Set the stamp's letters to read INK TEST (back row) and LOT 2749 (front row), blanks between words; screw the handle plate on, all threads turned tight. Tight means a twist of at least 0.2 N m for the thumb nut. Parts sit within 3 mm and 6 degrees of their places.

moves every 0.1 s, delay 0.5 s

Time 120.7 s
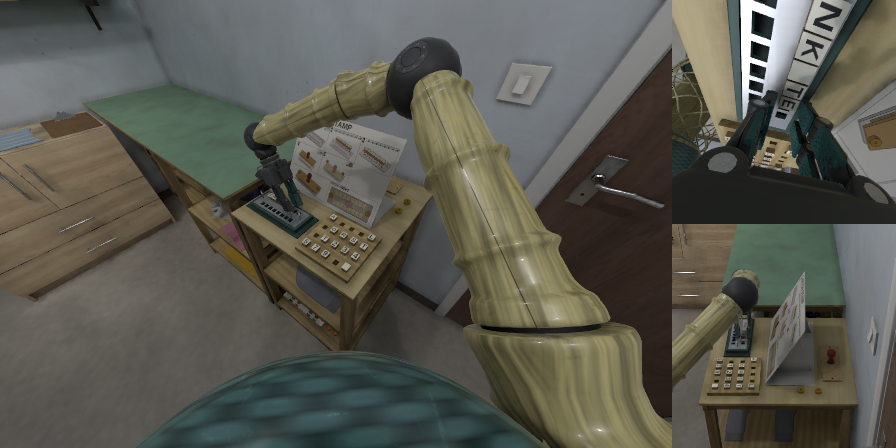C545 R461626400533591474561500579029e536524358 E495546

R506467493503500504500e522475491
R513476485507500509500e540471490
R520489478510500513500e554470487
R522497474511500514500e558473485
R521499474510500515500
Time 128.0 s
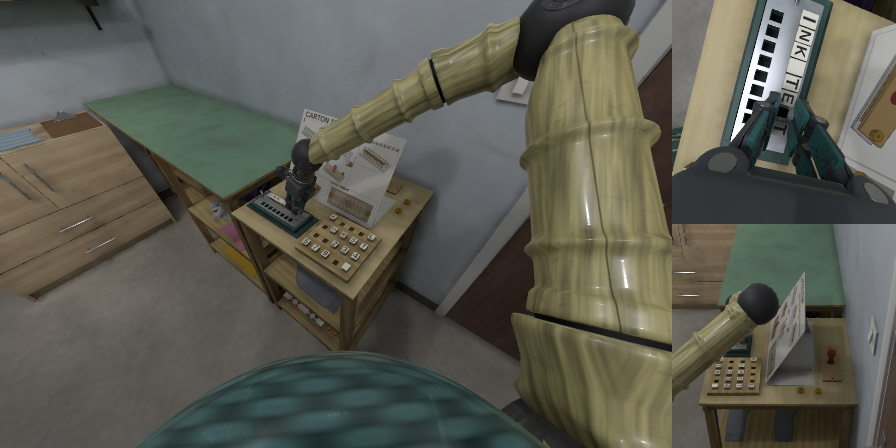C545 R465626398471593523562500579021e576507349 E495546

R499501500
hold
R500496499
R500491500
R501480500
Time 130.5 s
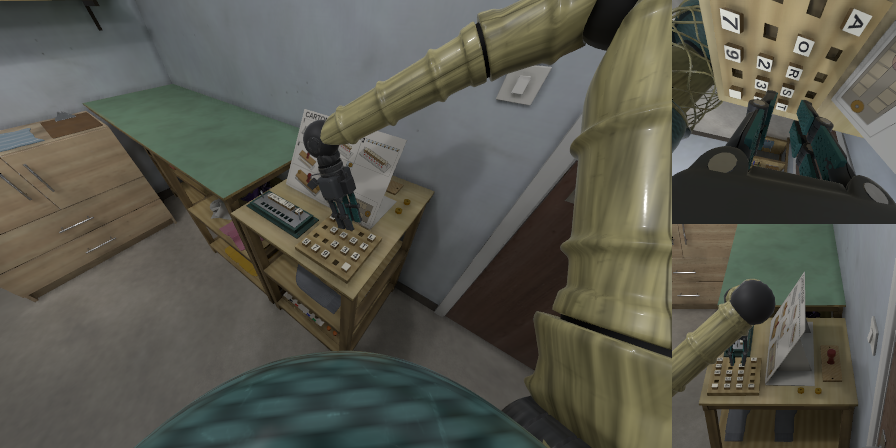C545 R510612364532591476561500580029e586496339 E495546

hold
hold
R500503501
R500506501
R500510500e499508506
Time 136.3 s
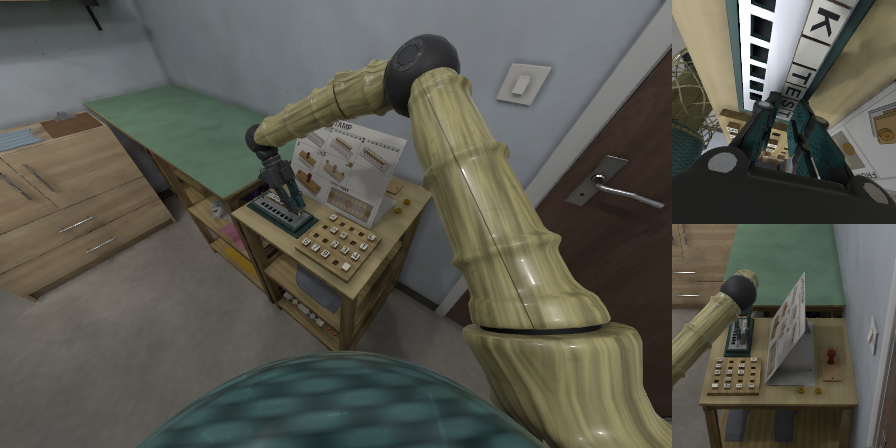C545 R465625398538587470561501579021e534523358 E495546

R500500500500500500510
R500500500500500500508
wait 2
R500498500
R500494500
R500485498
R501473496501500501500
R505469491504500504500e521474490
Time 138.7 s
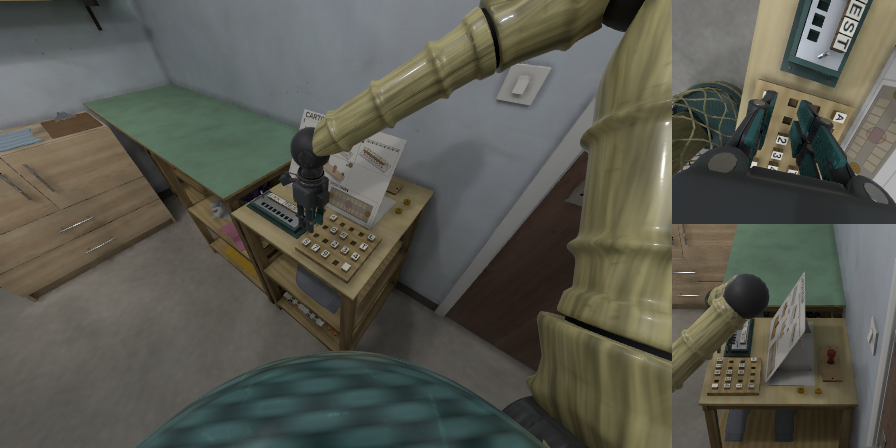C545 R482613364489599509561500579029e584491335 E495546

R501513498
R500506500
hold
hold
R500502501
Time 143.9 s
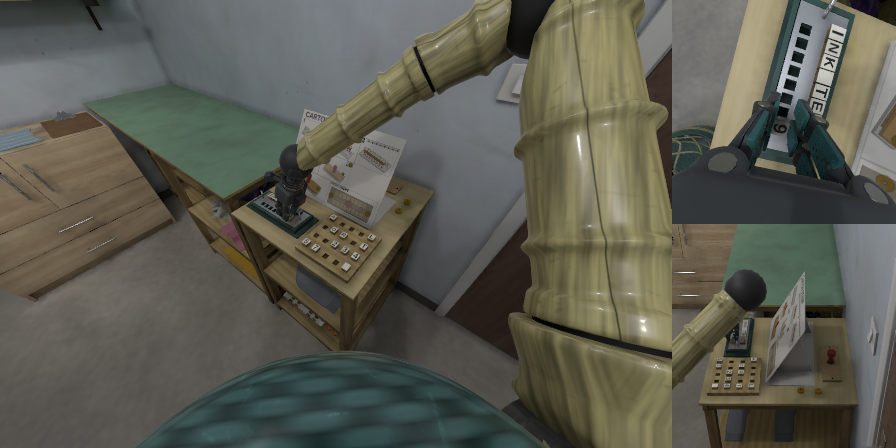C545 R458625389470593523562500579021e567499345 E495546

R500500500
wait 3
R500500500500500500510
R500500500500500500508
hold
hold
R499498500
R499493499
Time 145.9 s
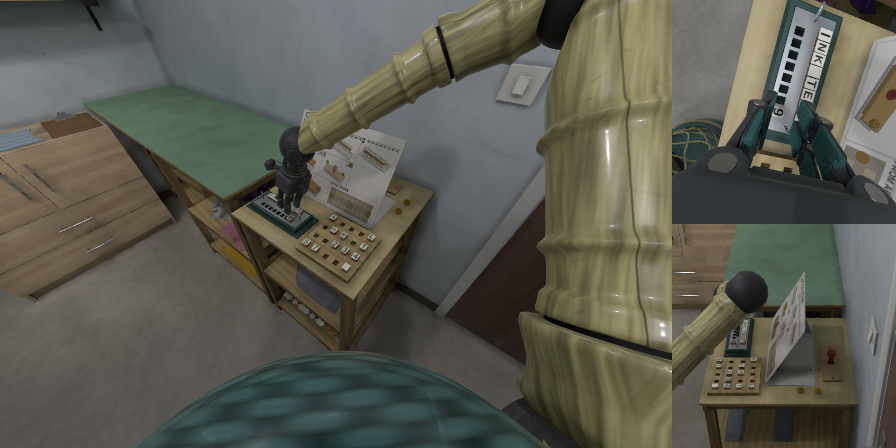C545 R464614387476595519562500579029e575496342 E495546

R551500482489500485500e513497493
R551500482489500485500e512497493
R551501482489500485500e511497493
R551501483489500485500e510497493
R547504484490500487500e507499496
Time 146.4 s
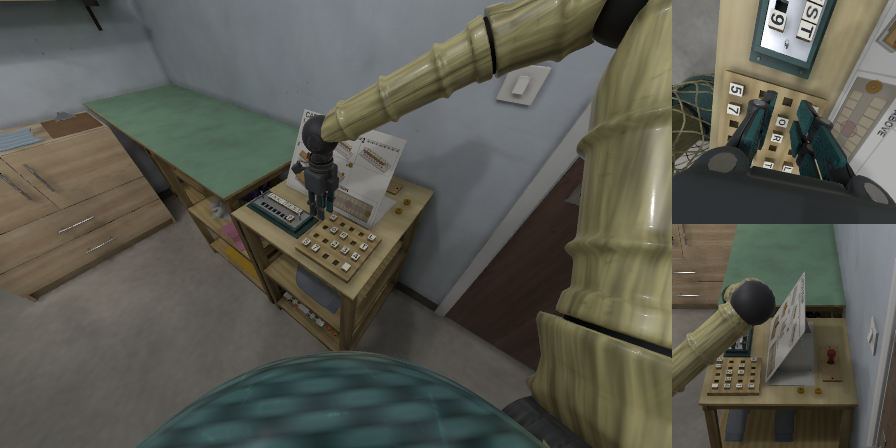C545 R491612377498600501561500579029e589495337 E495546

R536514487493500489500e502504503
R523521492495499492500
R510521497
R503514499
R500506499
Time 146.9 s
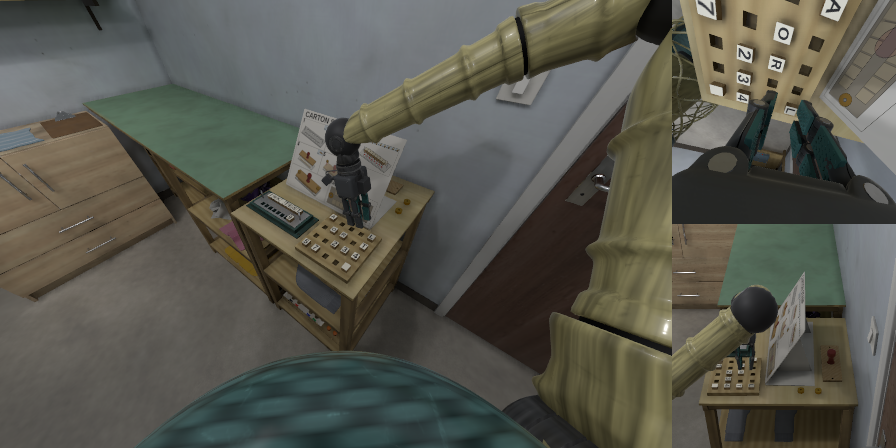C545 R519612368523595482561500579029e597494333 E495546

hold
hold
R500500500
hold
hold
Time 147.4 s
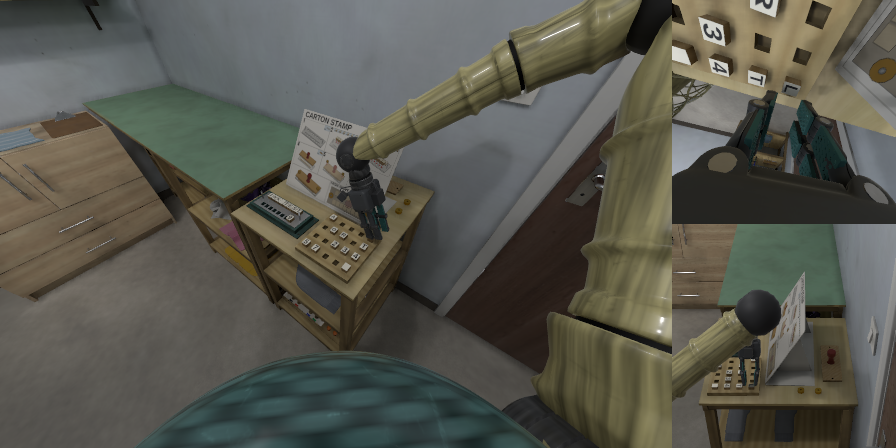C545 R530621364534591474560500580029e597497335 E495546

R499502500
R499505501
R500510501500501500500
R500512501
R500510500
R499507500
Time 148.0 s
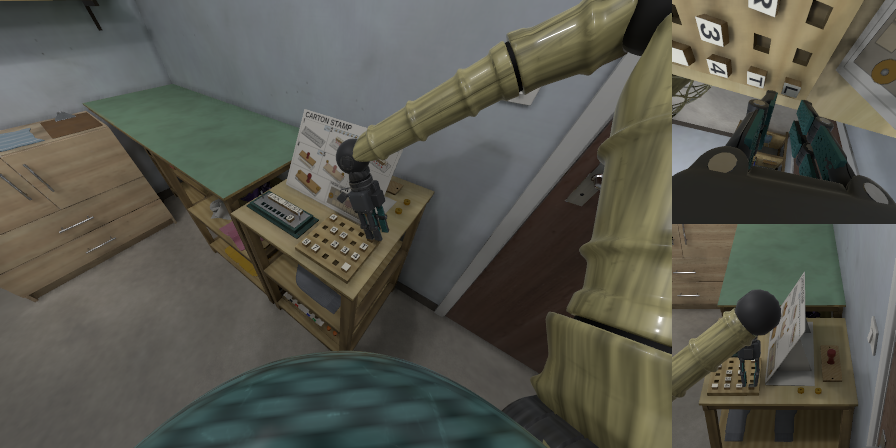C545 R530621364534591475560500580029e596497336 E495546

hold
R500501500
R501500500500500500485
hold
hold
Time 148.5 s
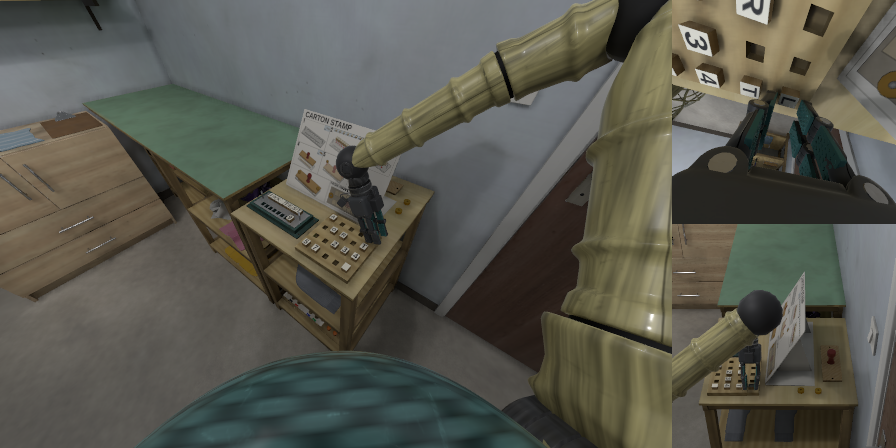C545 R530627364534591474561500579029e595499338 E495546

hold
hold
R499498500e503502500
R499496500500500500490
R500489500
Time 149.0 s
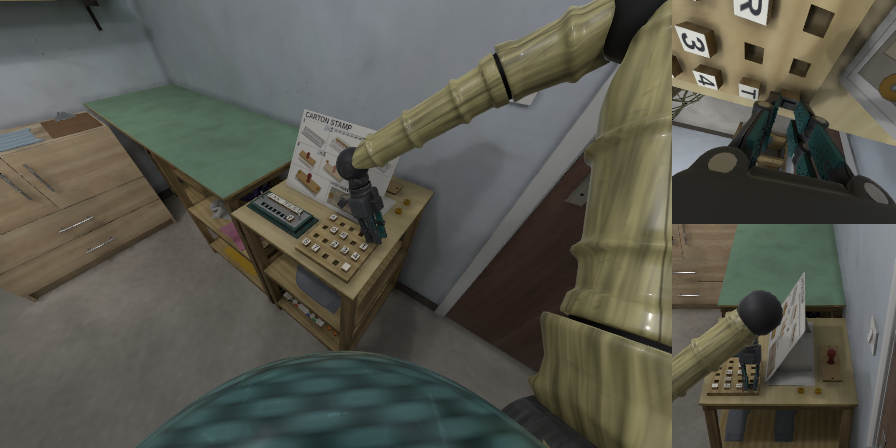C545 R530627364534591474561500579021e595500338 E495546

R499479500
R493468502e501486489
R485463506e495486491
R470474513e478493503
R456489519e462501515
R449499523e454507521
R448501523e454510521
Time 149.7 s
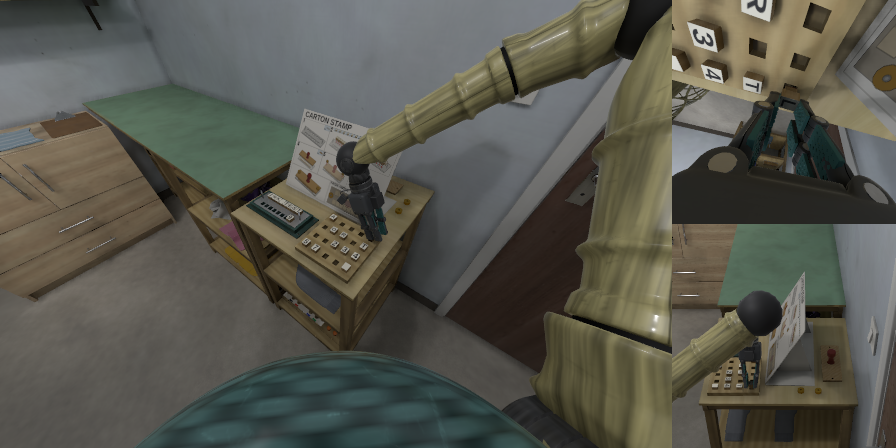C545 R530622364533591474561500579021e596498336 E495546

R449500522e455511519
R449501522e456512516
R448501522e456514515
R449501522e455515513
R449501523e455517512
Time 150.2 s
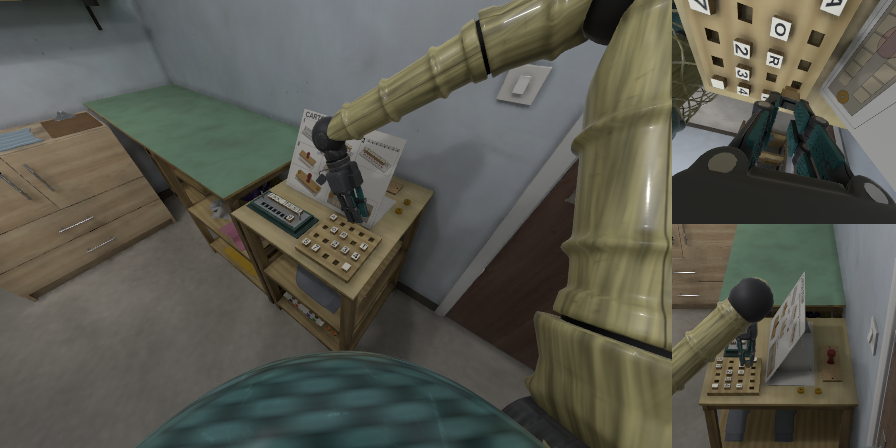C545 R513611372534590474561500579021e583495339 E495546

R449501522e455519511
R449501523
R449501522
R449501522500500501500e453524506
R449501522e454528505
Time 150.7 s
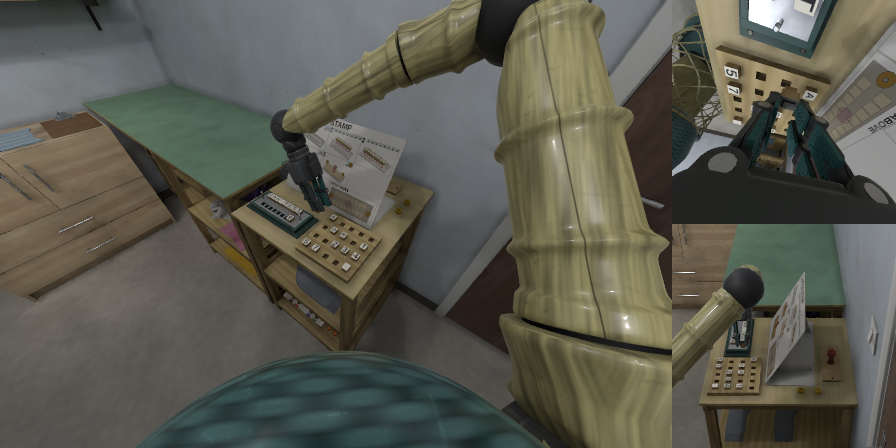C545 R485611385534590474561500579021e558503348 E495546

R450501523e451531503
R452504521e451532500
R462514516e460531500
R475525511e472529501
R488525506e486520501
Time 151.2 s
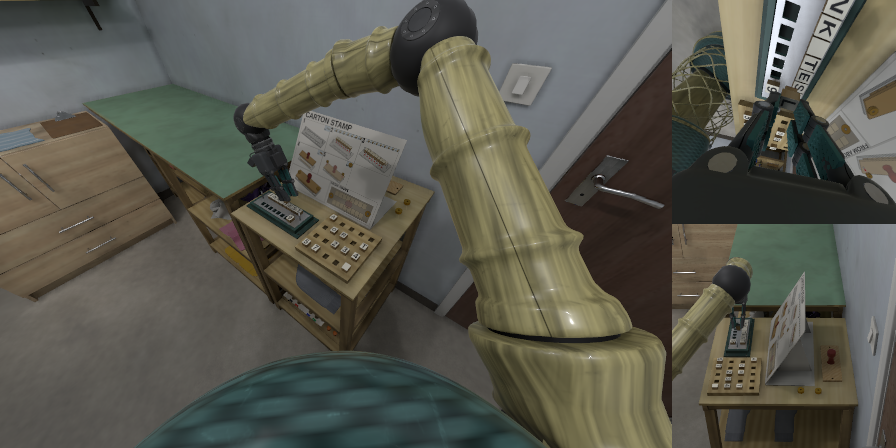C545 R457611397534590473561501579021e532514353 E495546

R497519502e496511502
R501509500
R501503500
hold
hold
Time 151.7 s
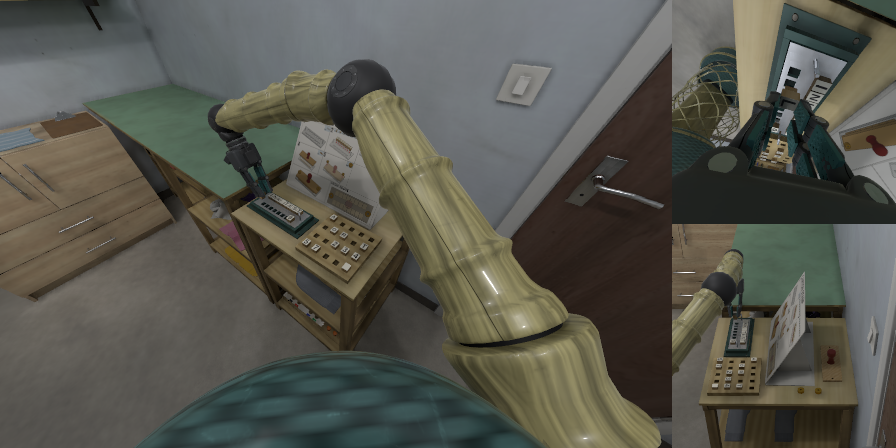C545 R436617407533590473561501579021e509531354 E495546

hold
R500501500
R500503501
R501504501
R501505500
R500505500
R499505500
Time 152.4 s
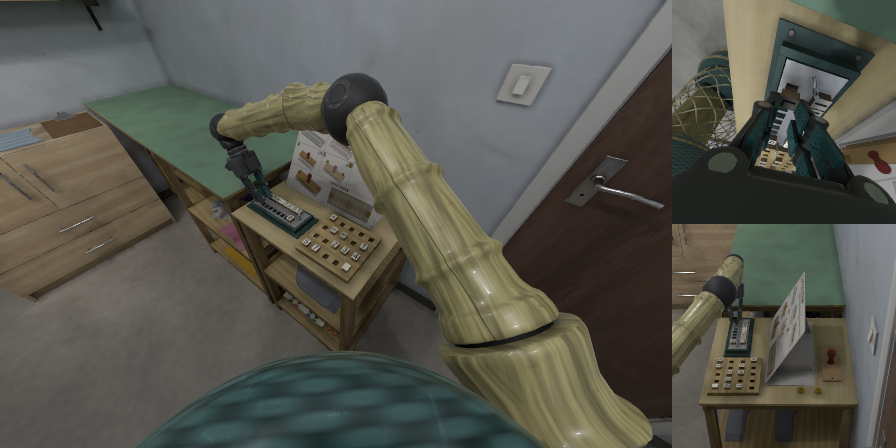C545 R435622408533591473561501579021e508534355 E495546

R499505500
R500505500
R500504500
hold
hold
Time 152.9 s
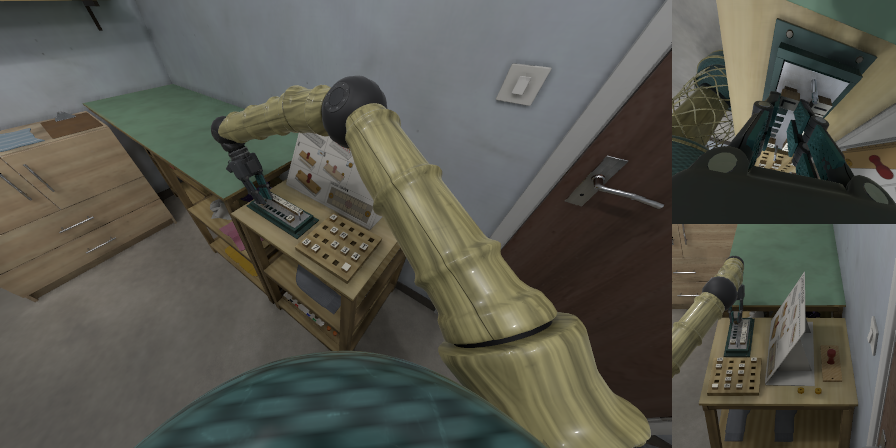C545 R435624408533590473561501579021e508536355 E495546

R500500500
hold
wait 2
R500500500500500500510
R500500500500500500508
hold
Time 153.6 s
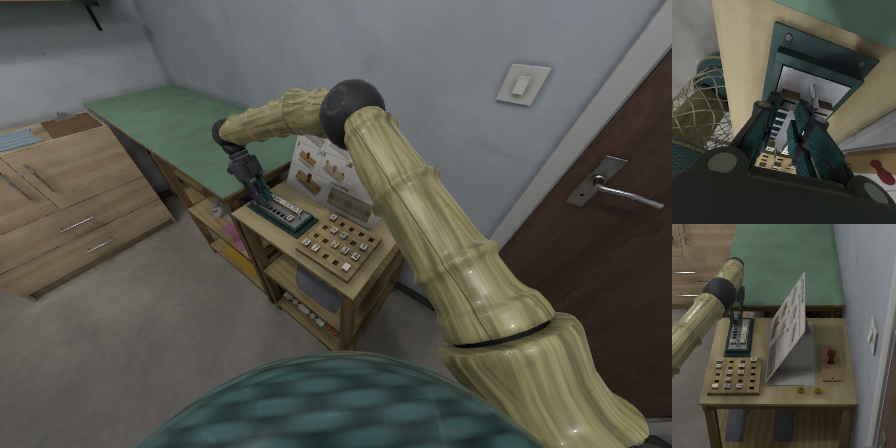C545 R435626408533590473561501579021e507537355 E495546

hold
R500498500
R500493499
R501484499
R503471498
R510467494
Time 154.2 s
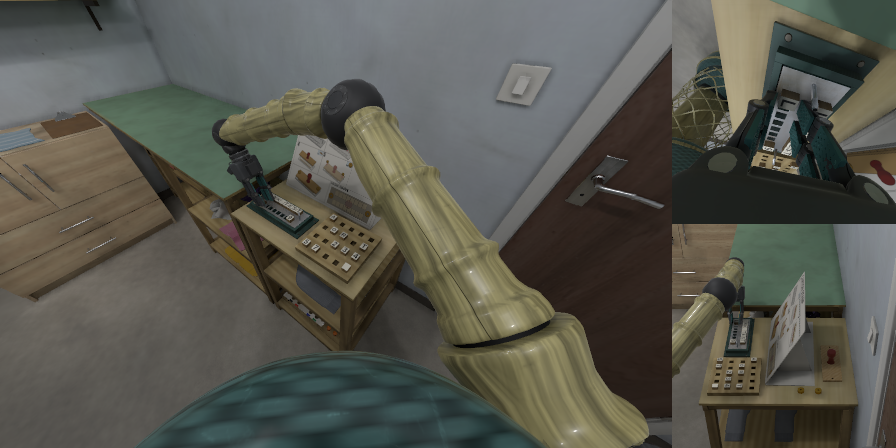C545 R435626408533590473561501579029e507537355 E495546

R526476485e532468499
R540488479500500500500e546466500
R547495477e549467499
R547499475e547471497
R546500475e545474496
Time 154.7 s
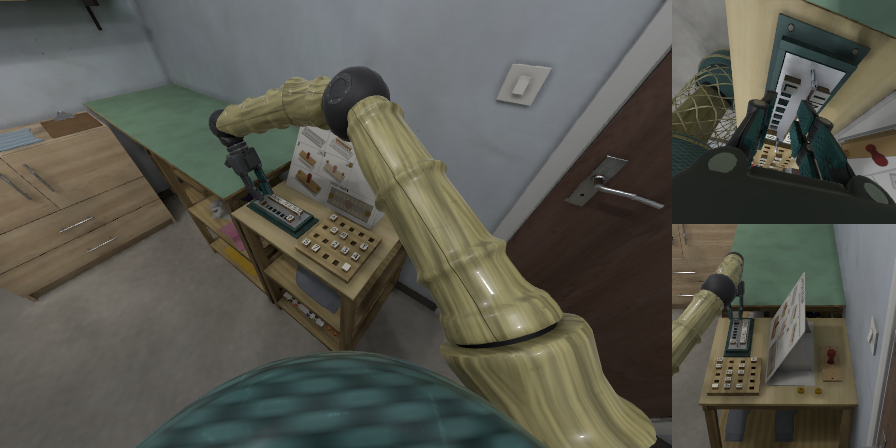C545 R436617407533591474561501579029e508532354 E495546

R547500475e545477495
R547499476e544479493
R547500475e543481491
R546500475e542482490
R547500475e542484489
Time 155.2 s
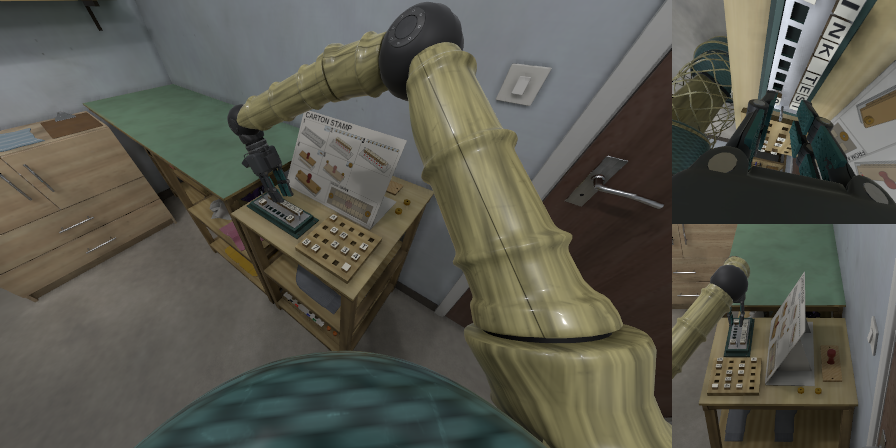C545 R458613395533591474561500579029e530514353 E495546

R547500476500500499500e542485488
R543505478e537490490
R532515483
R521522489
R509520495
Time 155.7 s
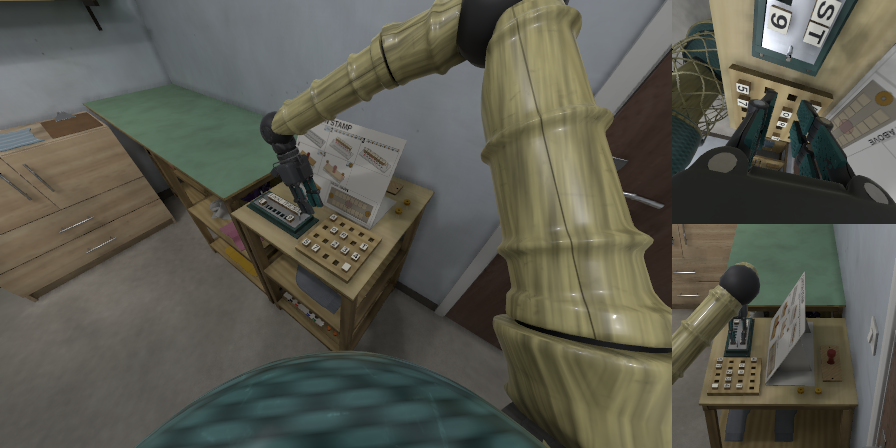C545 R483612382533591474561500579029e554502348 E495546

R502513499
R500506499
hold
R500500500
hold
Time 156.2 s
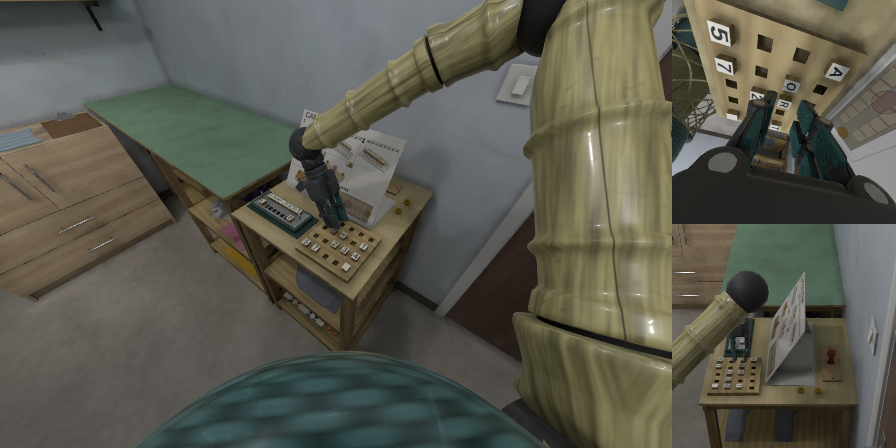C545 R500619372533591474561500579029e570499344 E495546

hold
R499502500
R499505500
R500510501e501508505
R500513501
R500511500
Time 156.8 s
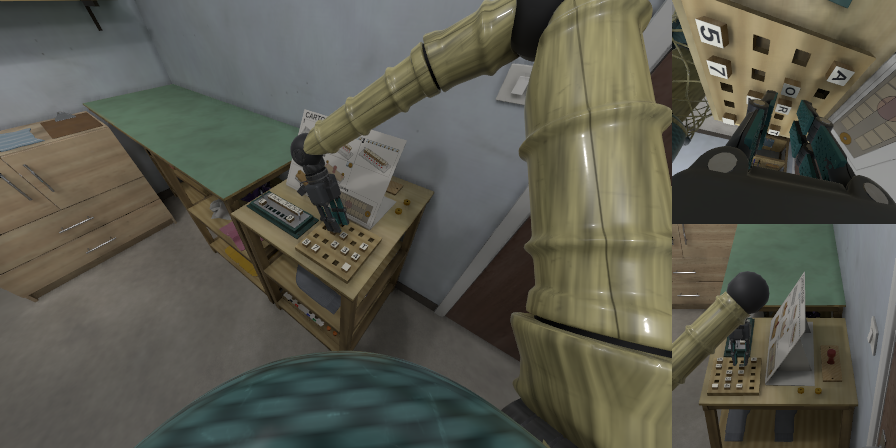C545 R500622372534591474561500579029e570500345 E495546

R499506500
R499503500
R500501500
hold
R500499499500499500485
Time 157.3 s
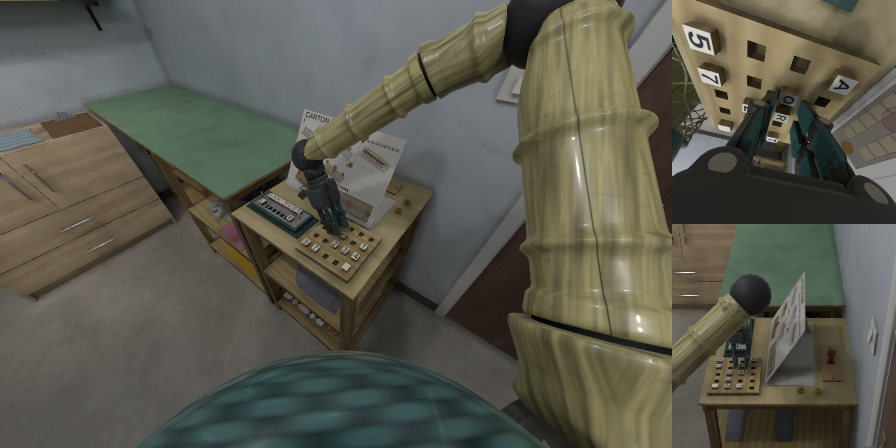C545 R500626373534591474561500579029e569503347 E495546

hold
R500500500
hold
hold
hold
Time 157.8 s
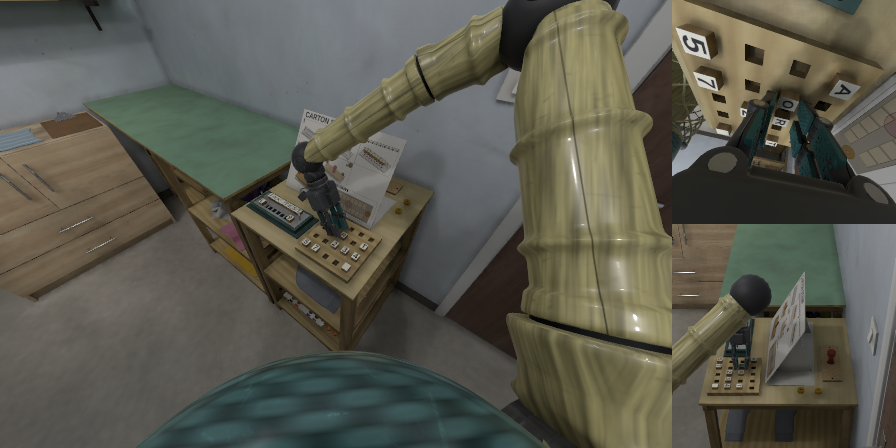C545 R500627373534591474561500579029e568503348 E495546

hold
R500499500
R500496500500500500490
R500488500
R499479500
R494467503e504487491
R486462507e498489492
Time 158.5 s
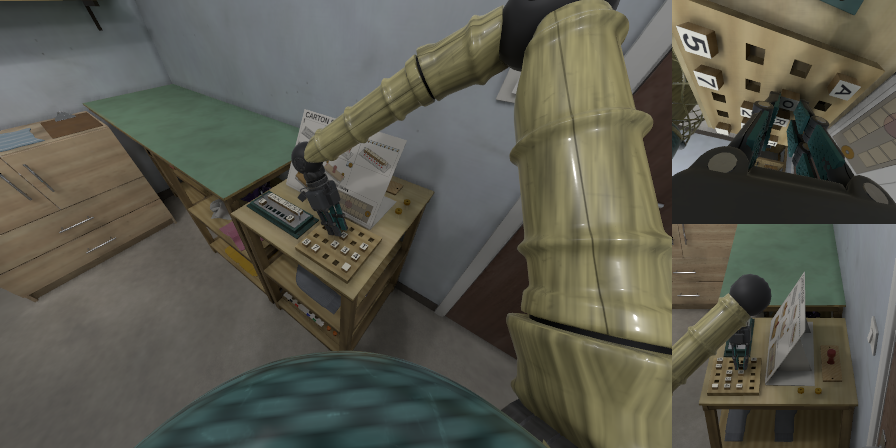C545 R500627373534591475560500580021e568503348 E495546

R471474515e480497500
R456490521499501500500e463508510
R449499525e455515514
R448501526e454518513
R450501525e455520511
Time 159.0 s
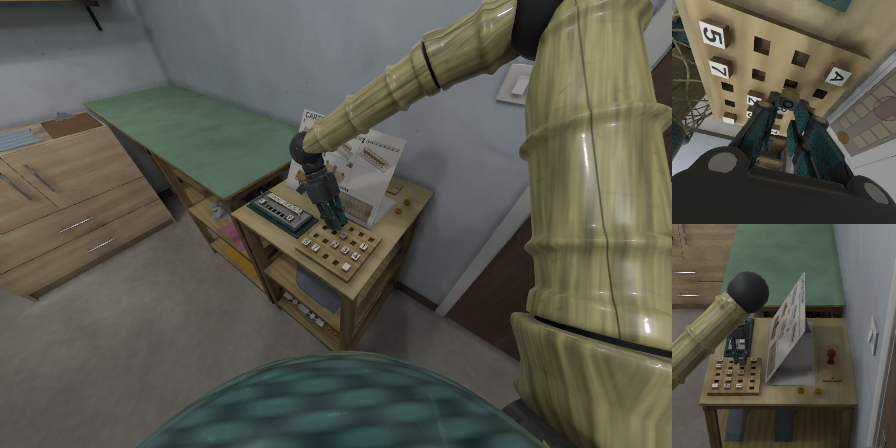C545 R499618373534591475560500580021e570499345 E495546

R450501524e455521509
R449501525e453522507
R450501525e452524506
R450502524e452527504
R452504524e452530502
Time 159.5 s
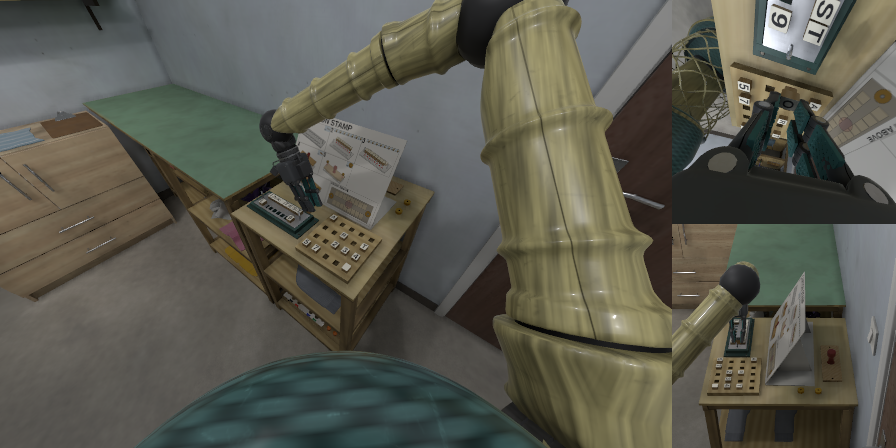C545 R478611385534590473561501579021e552504349 E495546

R462514519e461532503
R474525512
R488526506
R497519502
R500509500
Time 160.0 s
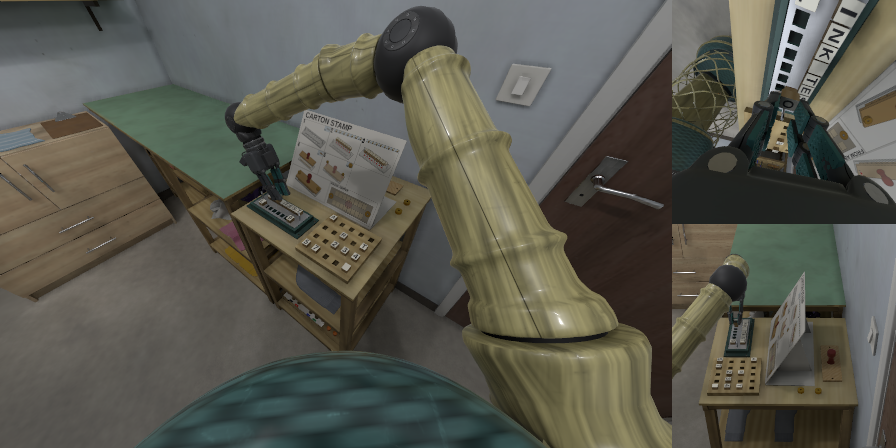C545 R451611399533590473561501579021e526517353 E495546

hold
R500501500
hold
hold
hold
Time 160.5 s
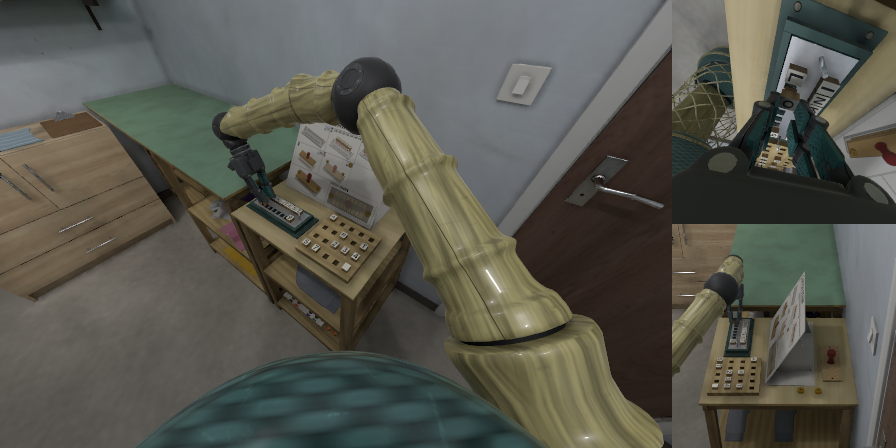C545 R439621405533590473561501579021e513529355 E495546

hold
R500502500
R500504500
R500506500
R500505500
R500505500
R500505500
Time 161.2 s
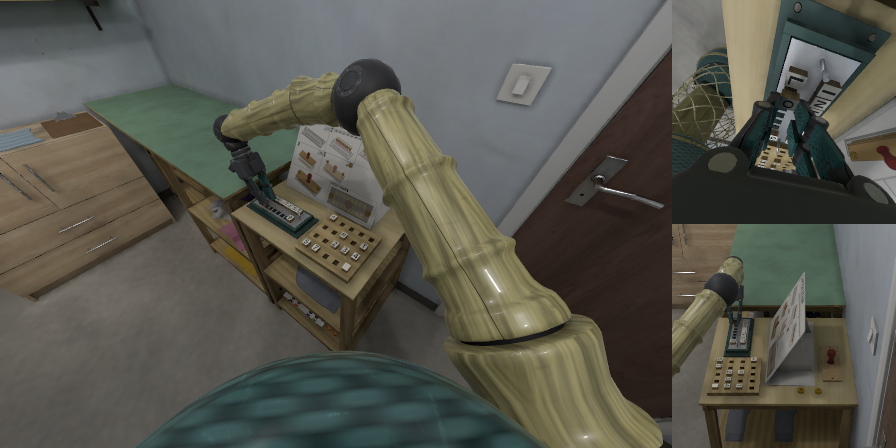C545 R439622405533591474561501579021e512530355 E495546

R500505500
R500504500
hold
hold
R500501500500500500510
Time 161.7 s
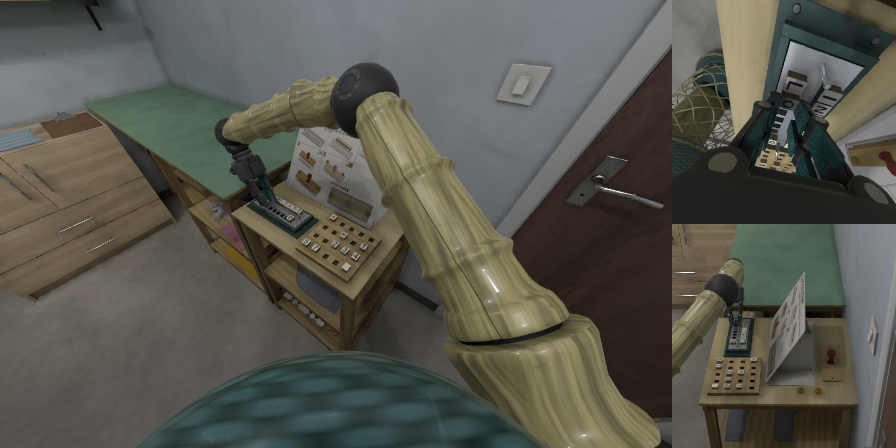C545 R439624405533591474561501579021e512531355 E495546

R500501500500500500508
hold
hold
R500496499
R500491499
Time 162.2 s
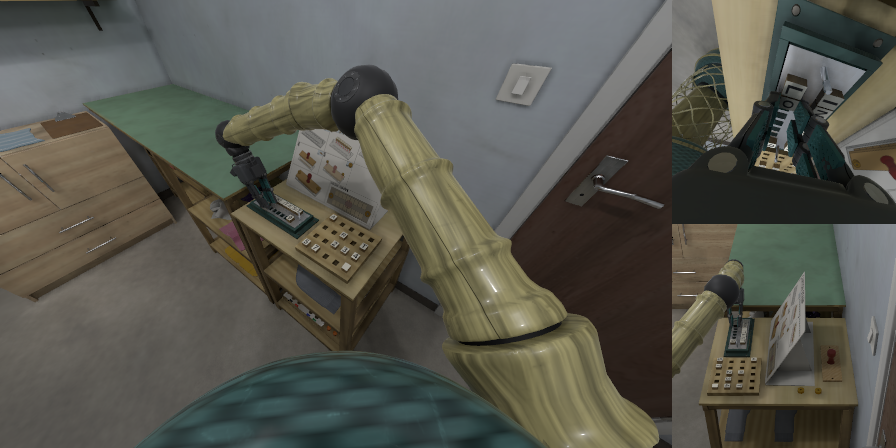C545 R439626405533591474561500579021e512532355 E495546

R501480499
R503468498e508483496
R513468492e520476497
R530480483e534469497
R542491477e544468497
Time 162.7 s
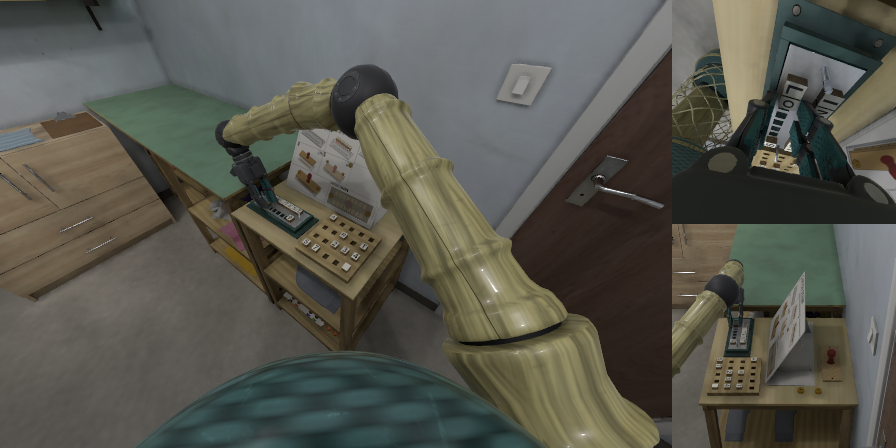C545 R439625405533591474561500579029e512532355 E495546

R546497474e546471496
R546499474e545474495
R545500474e544476494
R546500474e544478493
R546500473e543480491
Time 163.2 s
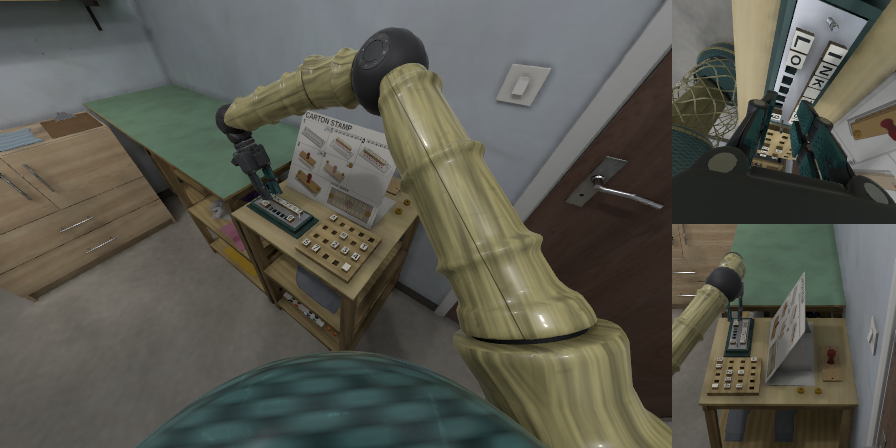C545 R450613398533591475561500579029e525517353 E495546

R546500473e542482490
R546500474e542484489
R546500474e542485487
R546500474e541486486
R546499473e541487485
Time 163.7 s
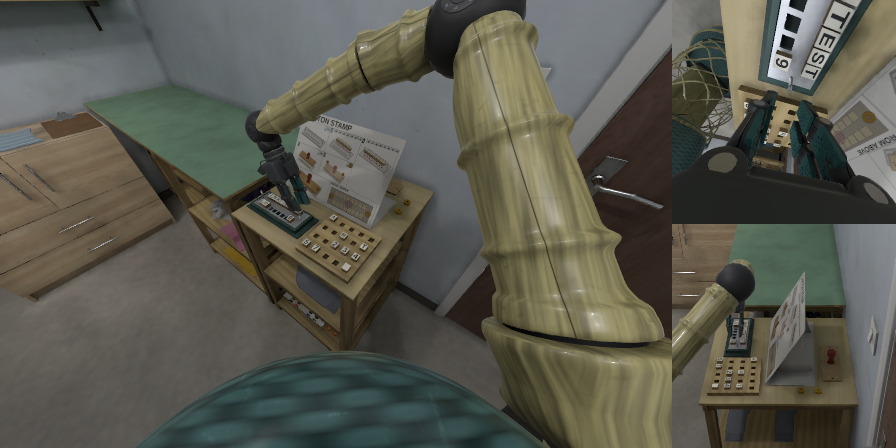C545 R472613385533591475561500579029e545506350 E495546

R546500473e541488484
R546500474e540490483
R546500474e541492481
R540506477500499499500e534496485
R530517483
